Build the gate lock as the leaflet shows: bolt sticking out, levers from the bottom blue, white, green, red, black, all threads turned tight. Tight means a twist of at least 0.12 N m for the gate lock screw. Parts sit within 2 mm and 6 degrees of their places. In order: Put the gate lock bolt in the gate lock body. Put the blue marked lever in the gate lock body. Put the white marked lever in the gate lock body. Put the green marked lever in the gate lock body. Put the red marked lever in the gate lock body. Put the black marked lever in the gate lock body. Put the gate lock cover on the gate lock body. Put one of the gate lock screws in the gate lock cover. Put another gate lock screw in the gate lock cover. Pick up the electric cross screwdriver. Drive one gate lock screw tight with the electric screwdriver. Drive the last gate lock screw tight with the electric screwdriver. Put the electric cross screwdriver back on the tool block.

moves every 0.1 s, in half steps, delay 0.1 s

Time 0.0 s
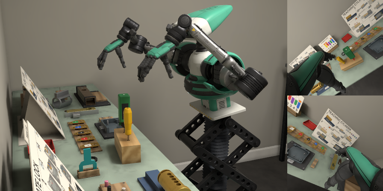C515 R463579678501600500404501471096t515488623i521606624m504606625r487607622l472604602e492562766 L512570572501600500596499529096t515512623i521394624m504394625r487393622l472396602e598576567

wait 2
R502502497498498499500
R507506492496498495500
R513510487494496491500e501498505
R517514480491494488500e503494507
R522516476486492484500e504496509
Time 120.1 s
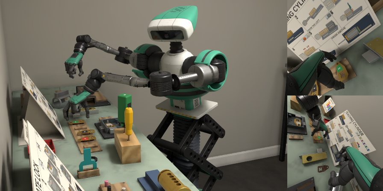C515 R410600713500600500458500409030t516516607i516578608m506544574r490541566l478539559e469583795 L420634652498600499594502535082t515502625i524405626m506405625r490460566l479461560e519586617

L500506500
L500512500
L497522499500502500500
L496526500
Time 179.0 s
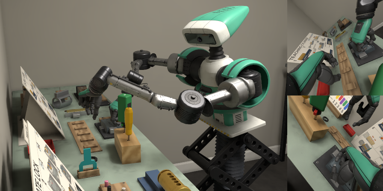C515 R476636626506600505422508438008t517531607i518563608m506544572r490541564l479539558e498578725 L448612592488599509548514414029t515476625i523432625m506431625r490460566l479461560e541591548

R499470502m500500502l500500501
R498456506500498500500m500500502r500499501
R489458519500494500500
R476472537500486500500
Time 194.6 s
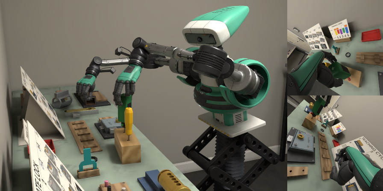C515 R432619662488596473483472406008t517531606i518563607m507543574r490541566l479539559e510581741 L481594579497600501550500587062t515492625i523415625m506414625r490460566l479461560e555550539

L500508500
hold
hold
hold
Lt500499500i500503500m500503500
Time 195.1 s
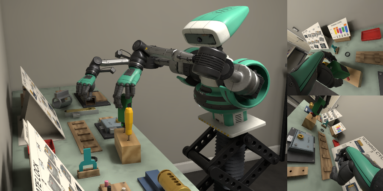C515 R432619662488596473483472406008t517531606i518563607m507543574r490541566l479539559e510581741 L481596579497600501550500586062t515492625i523415625m506414625r490460566l479461560e555551539

Lt500496500i500505500m500505500
Li500505500m500505500
Li500505500m500505500
Lt500496500i500505500m500505500
Li500505500m500505500
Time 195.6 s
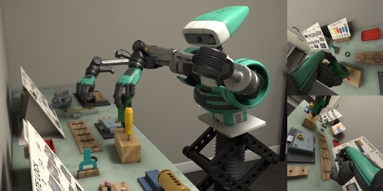C515 R432619662488596473483472406008t517531606i518563607m507543574r490541566l479539559e510581741 L481596579497600501550500586052t515488625i523421625m506421626r490460566l479461560e555551539

Lt500497500i500505500m500505500
Lt500496500i500505500m500505500
Lt500496500i500505500m500505500
Lt500495500i500505500m500505500
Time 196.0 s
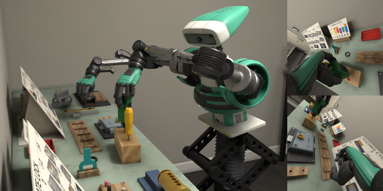C515 R432619662488596473483472406008t517531606i518563607m507543574r490541566l479539559e510581741 L481596579497600501550500586042t515484625i523427625m506427626r490460566l479461560e555551539

Lt500499500i501500500m500501500
Lt501487498i500505499m500506498r500500499l500499499
Lt502474493i499511497m499512495r500500497l500500497
Lt503465488i498517495m499517493l501500497
L500496500t503467489r500500497l501500497
L500486500t503466489i498519495m500518494r500500497l501499497
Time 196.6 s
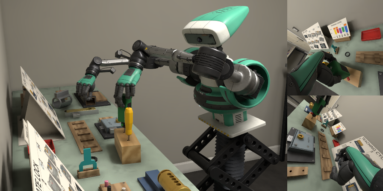C515 R432619662488596473483472406008t517531606i518563607m507543574r490541566l479539559e510581741 L481596579498600501550500586036t516480624i524429625m506429625r490460564l479461557e555551539

L503472500r500500497
L503454500r500500497l500500498e509474509
L503438500i498518495r500500497l500500498e515456516
L503428500e516454519
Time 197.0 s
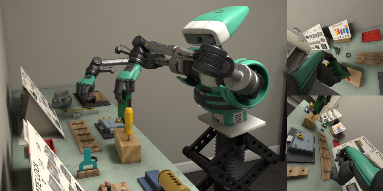C515 R432619662488596473483472406008t517531606i518563607m507543574r490541566l479539559e510581741 L481590579498600501550500587036t516480624i524430625m507429625r490460560l479460554e556549539

L503430502e516458519
L501436506500504500500r500499498l500499498e515460521
L499444514500510500500e512466521
L495456541500524500500e500480520
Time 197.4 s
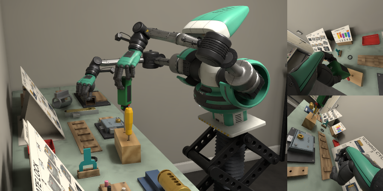C515 R432619662488596473483472406008t517531606i518563607m507543574r490541566l479539559e510581741 L482577580498600502552500586036t516480624i524430625m507429625r491460558l479460552e559540543

L491468567498540499500r499499499l500499499e489490522
L484474593498554499500e483492527
L483476604498562499500e478494533
L480480612500564500500r500498499e475500534
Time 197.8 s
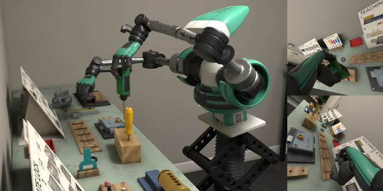C515 R432619662488596473483472406008t517531606i518563607m507543574r490541566l479539559e510581741 L479571594499600501574500567036t516480624i524430625m507429625r490459556l478459551e557537548

L480488612499564502500e465512534
L480500612499560502500
L479512611500556500500
L479520611502554501500
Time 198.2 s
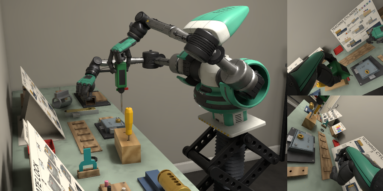C515 R432619662488596473483472406008t517531606i518563607m507543574r490541566l479539559e510581741 L475570616500600500595500530036t516480624i524430625m507429625r490457556l478458551e551539555

L477524610502554501500
L478524605502552501500e465524548
L478526598500548500500e468526551
L483532574502536501500e475522538
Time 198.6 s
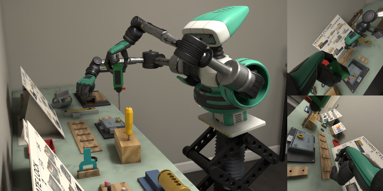C515 R432619662488596474483472406008t517531606i518563607m507543574r490541566l479539559e510581741 L470575638500600500600500494036t516480624i524430625m507429625r490457556l478458551e543544565

L491540550502524501500
L495534524502512501500
L500528507
L500512500
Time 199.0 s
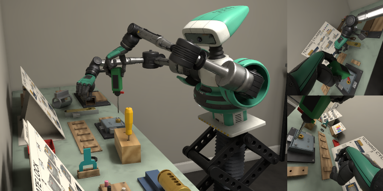C515 R432619662488596473483472406008t517531606i518563607m507543574r490541566l479539559e510581741 L468582647500600500598500479036t516480624i524430625m507429626r490457556l478458551e539548571

hold
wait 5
L503496500
hold
hold
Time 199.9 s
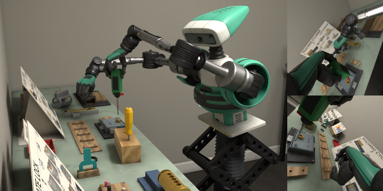C515 R432619662488596473483472406008t517531606i518563607m507543574r490541566l479539559e510581741 L468584647500600500598500479036t516480624i524430625m507429626r490457556l478458551e538549570

hold
L494502501497500500500
L490504503
L492506501497500500500t504465489i497518495
L497506500
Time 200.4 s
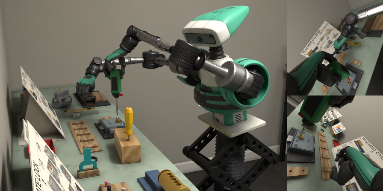C515 R432619662488596473483472406008t517531606i518563607m507543574r490541566l479539559e510581741 L467584647500600499598500479036t516480624i524430625m507429626r490457556l478458551e538549571

L500506500
L503504500
L503504500
L501504498
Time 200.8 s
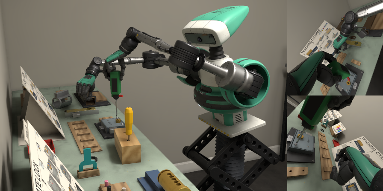C515 R432619662488596473483472406008t517531606i518563607m507543574r490541566l479539559e510581741 L467586647500600498598500479036t516480625i524430625m507430625r490457556l478458551e538550571

L500504500
L500502500
hold
hold
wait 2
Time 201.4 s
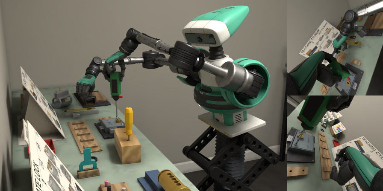C515 R432619662488596473483472406008t517531606i518563607m507543574r490541566l479539559e510581741 L467587647500600498598500479036t516480625i524430625m507430625r490457556l478458551e537550571

hold
L502504501
L502508501
L501510498
L501512498
hold
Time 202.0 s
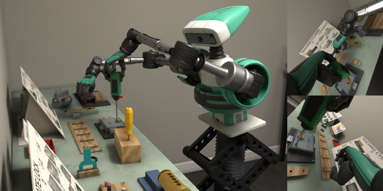C515 R432619662488596473483472406008t517531606i518563607m507543574r490541566l479539559e510581741 L467587647499600498598500479036t517481625i524430625m507430625r490457556l478458551e537550571

L500512500
hold
Lt501465489
hold
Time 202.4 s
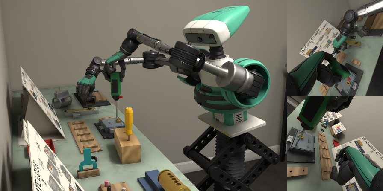C515 R432619662488596473483472406008t517531606i518563607m507543574r490541566l479539559e510581741 L467587647499600499598500479036t517481625i524430625m507430625r490457556l478458551e537550571

hold
hold
hold
hold
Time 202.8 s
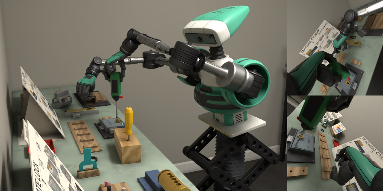C515 R432619662488596473483472406008t517531606i518563607m507543574r490541566l479539559e510581741 L467587647499600499598500479036t517481625i524430625m507430625r490457556l478458551e537550571

hold
hold
Lt500465489
hold
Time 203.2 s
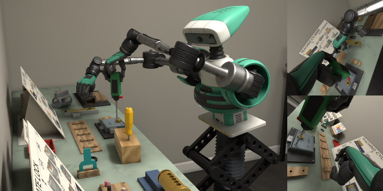C515 R432619662488596473483472406008t517531606i518563607m507543574r490541566l479539559e510581741 L467588647499600499598500479036t517481625i524430625m507430625r490457556l478458551e537550571

hold
hold
hold
hold
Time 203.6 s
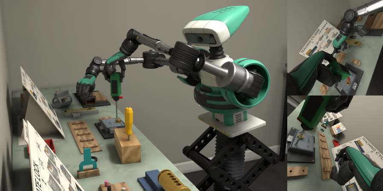C515 R432619662488596473483472406008t517531606i518563607m507543574r490541566l479539559e510581741 L467588647499600498598500479036t516481624i524430625m507430625r490457556l478458551e537550571

hold
L500506500
hold
hold
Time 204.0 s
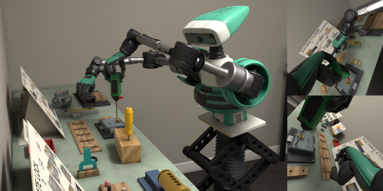C515 R432619662488596473483472406008t517531606i518563607m507543574r490541566l479539559e510581741 L467588647500600498598500479036t516481624i524430625m507430625r490457556l478458551e537550571

hold
hold
hold
hold
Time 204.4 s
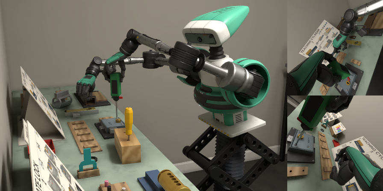C515 R432619662488596473483472406008t517531606i518563607m507543574r490541566l479539559e510581741 L467588647500600498598500479036t516481624i524430625m507430625r490457556l478458551e537550571

hold
hold
hold
hold
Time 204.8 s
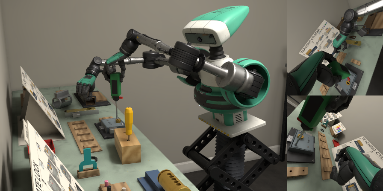C515 R432619662488596473483472406008t517531606i518563607m507543574r490541566l479539559e510581741 L467588647500600498598500479036t516481624i524430625m507430625r490457556l478458551e537551571

hold
hold
hold
hold
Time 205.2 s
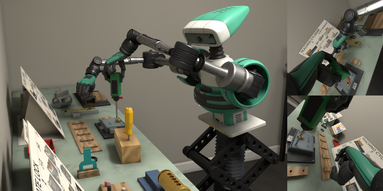C515 R432619662488596473483472406008t517531606i518563607m507543574r490541566l479539559e510581741 L467588647500600498598500479036t516481624i524430625m507430625r490457556l478458551e537551571

hold
hold
L500506500
hold
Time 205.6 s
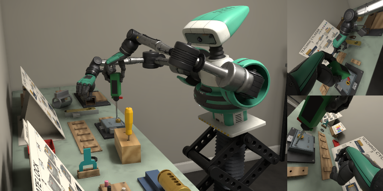C515 R432619662488596473483472406008t517531606i518563607m507543574r490541566l479539559e510581741 L467588647500600498598500479036t516481624i524430625m507430625r490457556l478458551e537551571

hold
hold
hold
hold
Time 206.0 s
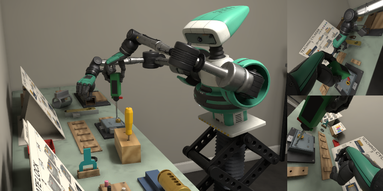C515 R432619662488596473483472406008t517531606i518563607m507543574r490541566l479539559e510581741 L467588647500600498598500479036t516481624i524430625m507430625r490457556l478458551e537551571

hold
hold
hold
L502506501
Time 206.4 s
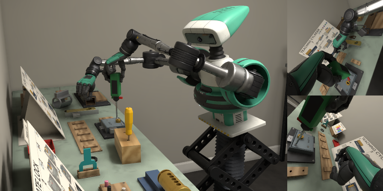C515 R432619662488596473483472406008t517531606i518563607m507543574r490541566l479539559e510581741 L467588647500600498598500479036t516481624i524430625m507430625r490457556l478458551e537551571

hold
hold
L500506500
hold
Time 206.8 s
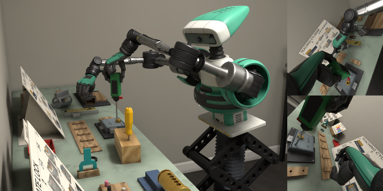C515 R432619662488596473483472406008t517531606i518563607m507543574r490541566l479539559e510581741 L467588647500600498598500479036t516481624i524430625m507430625r490457556l478458551e537551571

hold
hold
hold
L500508500
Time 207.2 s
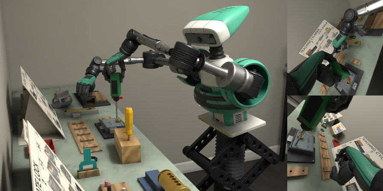C515 R432619662488596473483472406008t517531606i518563607m507543574r490541566l479539559e510581741 L467588647500600498598500479036t516481625i523430625m507430625r490457556l478458551e537551571

hold
hold
hold
hold
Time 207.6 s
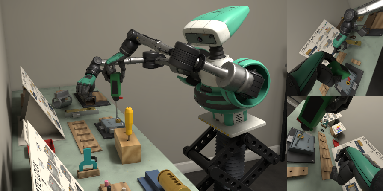C515 R432619662488596473483472406008t517531606i518563607m507543574r490541566l479539559e510581741 L467588647500600499598500480035t517481625i523430625m507430625r490457556l478458551e537551571

Lt498465489
hold
hold
hold
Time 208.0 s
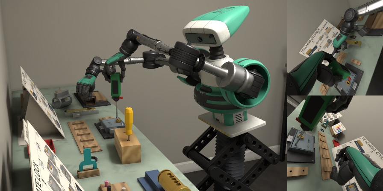C515 R432619662488596473483472406008t517531606i518563607m507543574r490541566l479539559e510581741 L467588647500600499598500480035t520481625i523429625m506432625r490457556l478458551e537551571

Lt493465488m499514494
hold
Lt486464488m500511495
Lt483465488m501510496
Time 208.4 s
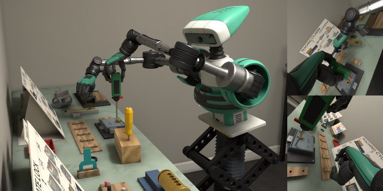C515 R432619662488596473483472406008t517531606i518563607m507543574r490541566l479539559e510581741 L467588646500600499598500481034t527481624i521429625m505435624r490457556l478458551e537551571

hold
Lt481465488i501519495
hold
hold
L502502504
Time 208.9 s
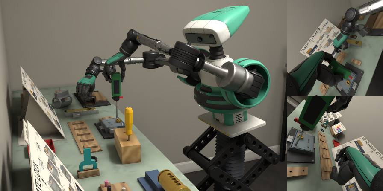C515 R432619662488596473483472406008t517531606i518563607m507543574r490541566l479539559e510581741 L467588647500600499598500482034t526481624i522429625m506434624r490457556l478458551e537550571

L502498504498504499500
L500496503498496499500t480464488
L502496501500488500500
L502494501502480501500
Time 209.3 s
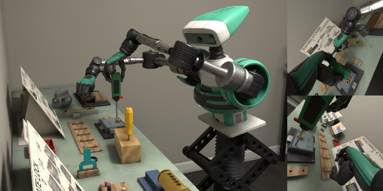C515 R432619662488596473483472406008t517531606i518563607m507543574r490541566l479539559e510581741 L467588647501600498599499486035t524481625i522429625m506434625r490457556l478458551e537550572

L501494498500478500500
L501494498500488500500
L500492497t486464487i500518495
L501488498
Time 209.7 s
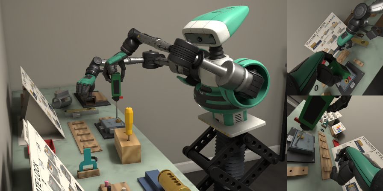C515 R432619662488596473483471406008t517531606i518563607m507543574r490541566l479539559e510581741 L467588647500600498600500500036t519481625i523429626m506432625r490457556l478458551e537548575

L501486498e504490501
L501482498
L503476500
L503468500t500464488i498518495m499515493
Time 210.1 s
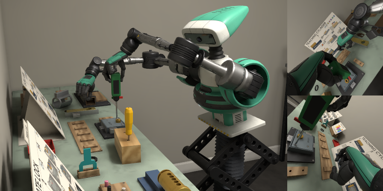C515 R431619662488596473483472406008t517531606i518563607m507543574r490541566l479539559e510581741 L467588647501600498600499500036t519481625i524429626m506431626r490457556l478458551e538547575

L504460495
L510456483
L522462464
L528498441498502499500
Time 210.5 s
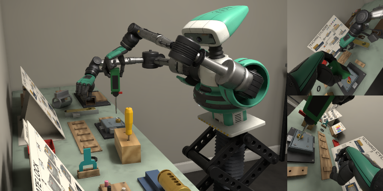C515 R432619662488596473483471406008t517531606i518563607m507543574r490541566l479539559e510581741 L467581645500600499600500498036t518480625i524429626m506430625r490457556l478458551e539546574

L527504423
L527504423t502465488e529498427
L526502434500500500500
L521506458
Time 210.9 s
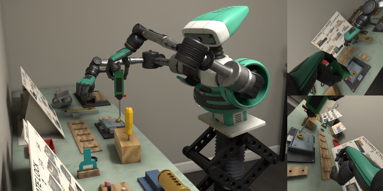C515 R431619662488596473483472406008t517531606i518563607m507543574r490541566l479539559e510581741 L473582631499600498600501498035t518480625i524429626m506430625r490457556l478458551e543546561

L512506477497500500500
L506506492
hold
Lt503465488
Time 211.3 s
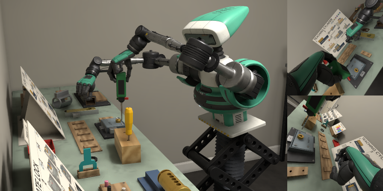C515 R432619662488596473483472406008t517531606i518563607m507543574r490541566l479539559e510581741 L475583626499600497600501498035t518480625i524429626m506430625r490457556l478458551e546546555

hold
hold
L503502500502500501500
L506506499504500501500
